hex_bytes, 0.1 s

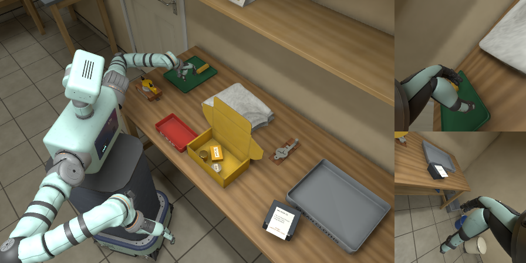R -171 984 348, 0 100 0, 97 1 -26, 81, tips 13 -10 103, 18 89 104, 3 90 105. L -92 1133 1282, 5 100 8, -76 9 -64, 52, tips 13 -7 104, 18 -71 105, 4 -71 105. Base. Camera 1269, -3 78 62, 100 4 0

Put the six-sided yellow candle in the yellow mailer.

8008008008008008000008008008008008008008008008007BE75782C8527E06A15A6800800800800800800800800800800800800
